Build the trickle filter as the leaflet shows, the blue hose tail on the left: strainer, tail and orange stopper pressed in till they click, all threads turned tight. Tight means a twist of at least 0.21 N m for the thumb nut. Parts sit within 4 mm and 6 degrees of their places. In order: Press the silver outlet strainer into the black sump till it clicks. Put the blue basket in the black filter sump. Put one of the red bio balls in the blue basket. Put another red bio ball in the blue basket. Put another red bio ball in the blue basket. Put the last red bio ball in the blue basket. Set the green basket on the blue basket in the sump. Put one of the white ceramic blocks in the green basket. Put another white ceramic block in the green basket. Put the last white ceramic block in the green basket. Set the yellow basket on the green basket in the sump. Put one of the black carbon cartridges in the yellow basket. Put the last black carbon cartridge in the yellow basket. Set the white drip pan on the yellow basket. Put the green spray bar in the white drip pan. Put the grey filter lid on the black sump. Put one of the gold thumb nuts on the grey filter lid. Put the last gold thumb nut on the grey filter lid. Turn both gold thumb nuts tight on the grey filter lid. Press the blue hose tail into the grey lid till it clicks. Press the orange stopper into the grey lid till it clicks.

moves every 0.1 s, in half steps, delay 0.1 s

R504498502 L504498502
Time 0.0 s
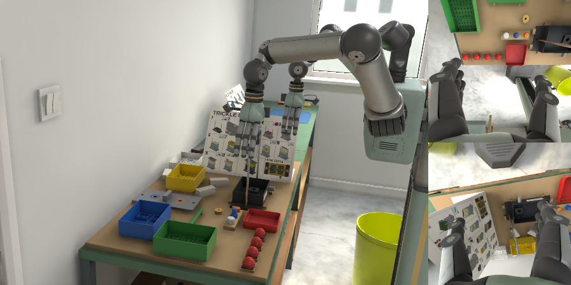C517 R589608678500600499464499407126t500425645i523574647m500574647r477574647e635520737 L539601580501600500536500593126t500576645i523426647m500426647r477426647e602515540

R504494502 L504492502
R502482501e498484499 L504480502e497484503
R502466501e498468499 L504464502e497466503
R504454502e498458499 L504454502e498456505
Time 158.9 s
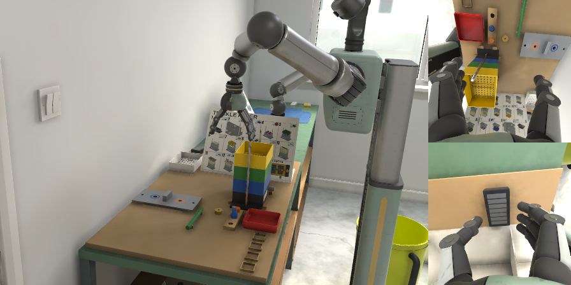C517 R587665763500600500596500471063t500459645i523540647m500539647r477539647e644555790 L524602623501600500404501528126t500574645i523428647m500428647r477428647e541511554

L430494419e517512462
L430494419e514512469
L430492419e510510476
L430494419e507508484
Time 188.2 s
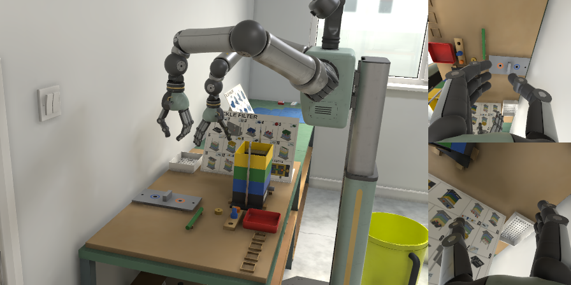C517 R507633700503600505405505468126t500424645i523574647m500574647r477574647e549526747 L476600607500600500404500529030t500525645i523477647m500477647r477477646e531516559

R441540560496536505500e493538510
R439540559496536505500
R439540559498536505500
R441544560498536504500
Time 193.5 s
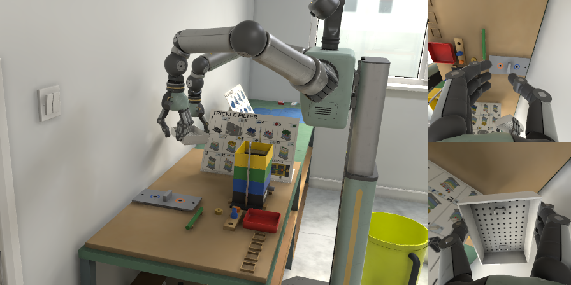C517 R488629716499600499411499455114t500435647i523567648m500567647r477567647e550529753 L476600607500600500404500529030t500525645i523477647m500477647r477477646e531516559

R528444475500466500500
R529444473500464500500e511454490
R529446473500464500500
R531446474500464500500
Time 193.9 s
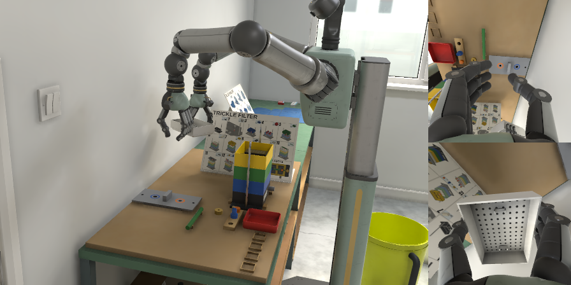C517 R493619711499600499424498435114t500435647i523567648m500567647r477567647e553522753 L476600607500600500404500529030t500525645i523477647m500477647r477477646e531516559

R531444474500464500500
R528444475500464500500
R528444475500466500500
R529446473500466500500
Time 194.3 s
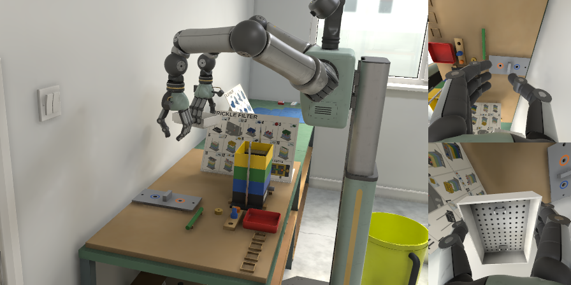C517 R500606704499600498448498415114t500435647i523567648m500567647r477567647e557511752 L476600607500600500404500529030t500525645i523477647m500477647r477477646e531516559

R528446475502466501500
R525454478502470501500e513464480
R517468486500480500500t500543500i500474504
R512480492500488500500
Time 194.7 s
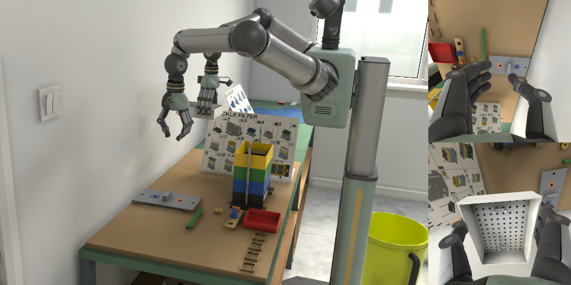C517 R505596699499600499467499406114t500435647i523567648m500567647r477567647e560505750 L476600607500600500404500529030t500525645i523477647m500477647r477477646e531516559

hold
hold
hold
hold
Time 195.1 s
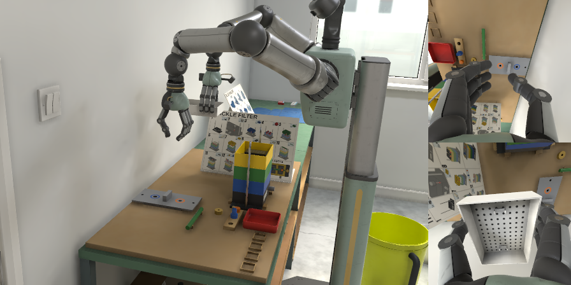C517 R506594698499600499472499404114t500435647i523567648m500567647r477567647e561503749 L476600608500600500404500529030t500525645i523477647m500477647r477477646e531516559

R504498502500500500500 B496500500
B484500500
B468501499
B458502499
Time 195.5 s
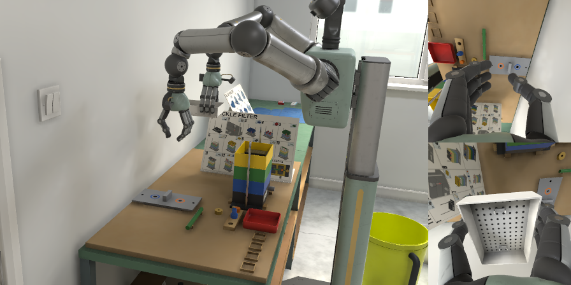C517 R508595697500600499472499404114t500435647i523567648m500567647r477567647e568503747 L479601607500600500404500529030t500525645i523477647m500477647r477477646e538516556

B459502500
B468501500
B486500500
hold
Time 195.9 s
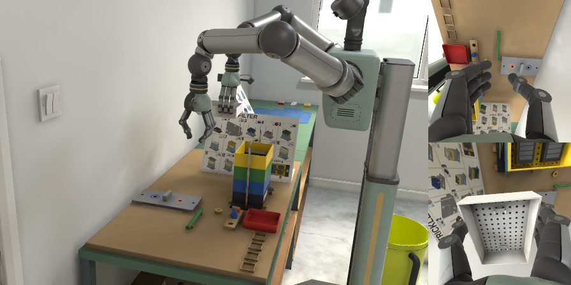C517 R528593691498600499472499404114t500435647i523567648m500567647r477567647e580503742 L498599600499600501404498529030t500525645i523477647m500477647r477477646e550516553

hold
hold
hold
hold
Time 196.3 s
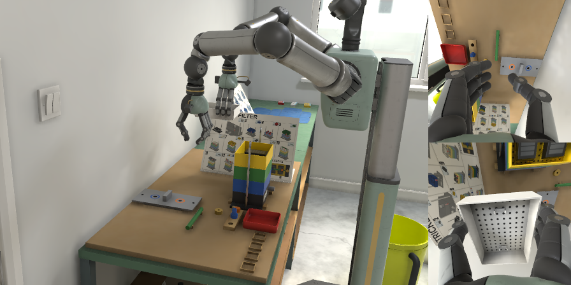C517 R522596693500600499472499404114t500435647i523567648m500567647r477567647e579504743 L493601602501600500404501529030t500525645i523477647m500477647r477477646e549516553

hold
R501498503
hold
hold
